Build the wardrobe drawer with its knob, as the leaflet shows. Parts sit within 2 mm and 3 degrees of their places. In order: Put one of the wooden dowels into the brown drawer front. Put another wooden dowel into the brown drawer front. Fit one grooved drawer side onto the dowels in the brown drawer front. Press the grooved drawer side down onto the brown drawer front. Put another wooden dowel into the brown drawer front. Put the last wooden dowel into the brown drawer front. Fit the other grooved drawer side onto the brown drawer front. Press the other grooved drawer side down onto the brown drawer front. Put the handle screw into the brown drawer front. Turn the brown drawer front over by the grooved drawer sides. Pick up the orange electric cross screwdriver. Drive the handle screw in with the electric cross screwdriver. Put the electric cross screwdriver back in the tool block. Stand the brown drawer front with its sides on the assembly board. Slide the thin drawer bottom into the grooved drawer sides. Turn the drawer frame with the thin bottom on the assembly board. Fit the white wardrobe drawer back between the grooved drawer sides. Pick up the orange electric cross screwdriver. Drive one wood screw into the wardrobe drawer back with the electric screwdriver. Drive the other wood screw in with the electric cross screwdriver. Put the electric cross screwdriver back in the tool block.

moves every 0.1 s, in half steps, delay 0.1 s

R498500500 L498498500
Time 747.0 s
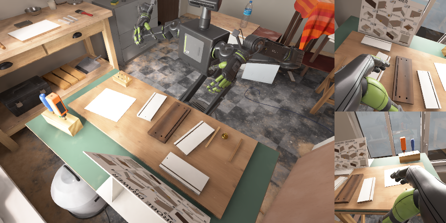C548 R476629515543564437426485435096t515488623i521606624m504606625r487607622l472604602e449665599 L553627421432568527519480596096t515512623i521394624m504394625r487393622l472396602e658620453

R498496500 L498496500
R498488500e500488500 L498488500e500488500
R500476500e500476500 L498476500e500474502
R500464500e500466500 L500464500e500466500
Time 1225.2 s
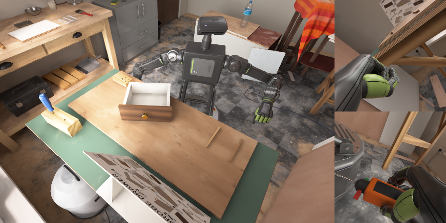C548 R471827539535592483539469413036t515521624i524572626m506572625r490543556l478542551e448718566 L633706414477587456541550576000t535435602i521458564m505460564r490463559l478462554e698701510

R479502546498532500500
R481502544498532498500
R487502544498530498500e514516520
R489504542498528500500
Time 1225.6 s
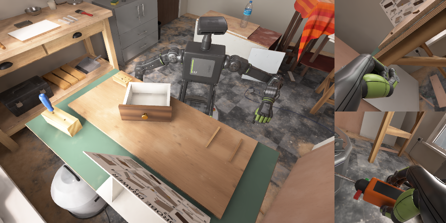C548 R466828550530591472514467407036t515521624i524572626m506572625r490543556l478542551e451721574 L633706414477586456541550576000t535435602i521458564m505460564r490463559l478462554e698701510

R492506540500528500500
R494506538500524498500
R496504530498520498500
R500504518498512500500
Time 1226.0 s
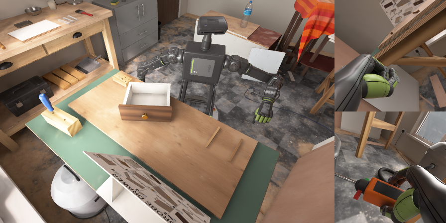C548 R465830557525591467498466406036t515521624i524572626m506572625r490543556l478542551e454724578 L633706414477586456541550576000t535435602i521458564m505460564r490463559l478462554e698701510

R502504508500506500500
R504504502
hold
R502500500
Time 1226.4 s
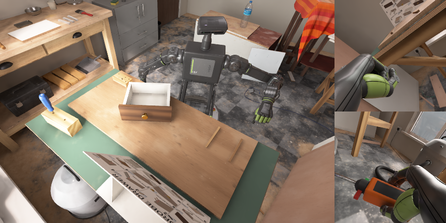C548 R465831559524591465493466406036t515521624i524572626m506572625r490543556l478542551e456726580 L633706414477587456541550576000t535435602i521458564m505460564r490463559l478462554e698701510

hold
hold
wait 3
R502498498
hold
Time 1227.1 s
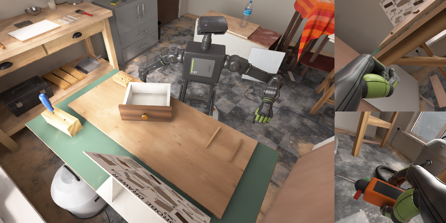C548 R465831559524591465493466406036t515521624i524572626m506572625r490543556l478542551e457726580 L633706414477587456541550576000t535435602i521458564m505460564r490463559l478462554e698701510

R502498498
R504498498
R504498496
R504498498
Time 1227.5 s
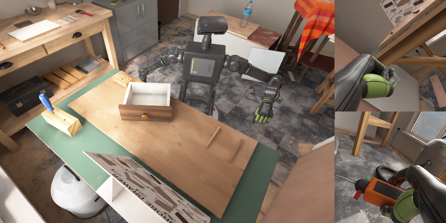C548 R466832558524591465493466406036t515521624i524572626m506572625r490543556l478542551e457726580 L633706414477587456541550576000t535435602i521458564m505460564r490463559l478462554e698701510

R504498498
hold
R502498500
hold
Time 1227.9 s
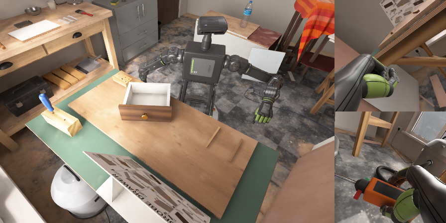C548 R467832558524591465493466406036t515521624i524572626m506572625r490543556l478542551e457726580 L633706414477587456541550576000t535435602i521458564m505460564r490463559l478462554e698701510

hold
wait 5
R502496498
hold
R502496500
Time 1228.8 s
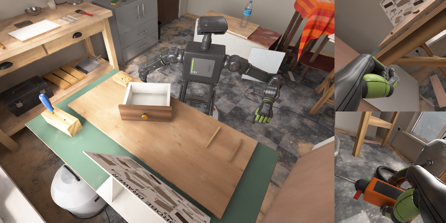C548 R467832558524591465493466406036t515521624i524572626m506572625r490543556l478542551e457726580 L633706414477587456541550576000t535435602i521458564m505460564r490463559l478462554e698701510

R502498500
R502498500
hold
R504496500
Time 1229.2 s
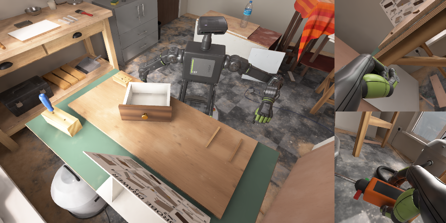C548 R468832558524591465493466406036t515521624i524572626m506572625r490543556l478542551e457726580 L633706414477587456541550576000t535435602i521458564m505460564r490463559l478462554e698701510

hold
R502498500
R502498498
hold
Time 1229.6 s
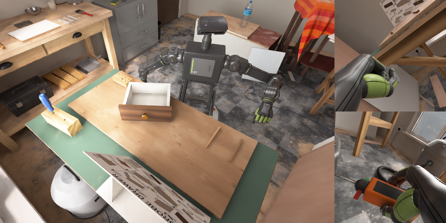C548 R468832558524591465493466406036t515521624i524572626m506572625r490543556l478542551e457726580 L633706414477587456541550576000t535435602i521458564m505460564r490463559l478462554e698701510

hold
hold
hold
hold
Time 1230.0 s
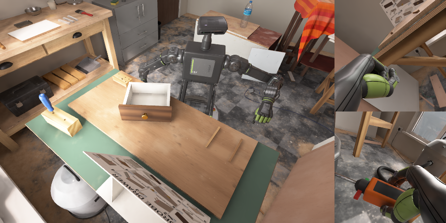C548 R468832558524591465493466406036t515521624i524572626m506572625r490543556l478542551e457726580 L633706414477587456541550576000t535435602i521458564m505460564r490463559l478462554e698701510

hold
hold
R500496500
hold
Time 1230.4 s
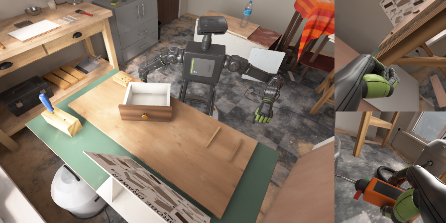C548 R468832558524591465493466406036t515521624i524572626m506572625r490543556l478542551e457726580 L633706414477587456541550576000t535435602i521458564m505460564r490463559l478462554e698701510

R500494500t507546479i497476492
R500492500
R500490500
R500490500
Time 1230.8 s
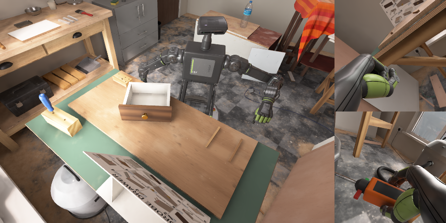C548 R469831558524591465493466406036t515521624i524572626m506572625r490543556l478542551e456726580 L633706414477587456541550576000t535435602i521458564m505460564r490463559l478462554e698701510

R500492500
R500492500
hold
hold
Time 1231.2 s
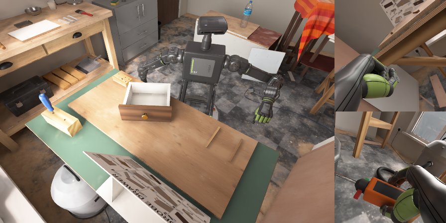C548 R469830558524591465493466406036t515521624i524572626m506572625r490543556l478542551e455724580 L633706414477587456541550576000t535435602i521458564m505460564r490463559l478462554e698701510

hold
R500496500
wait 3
R496494500
R494492500
R490488500
R488486500
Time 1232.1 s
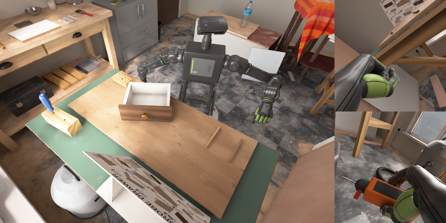C548 R468829558524591465493466406036t515521624i524572626m506572625r490543556l478542551e455723580 L633706414477587456541550576000t535435602i521458564m505460564r490463559l478462554e698701510

R486484500
R486482500
R484480498500498500500
R482478494500496500500
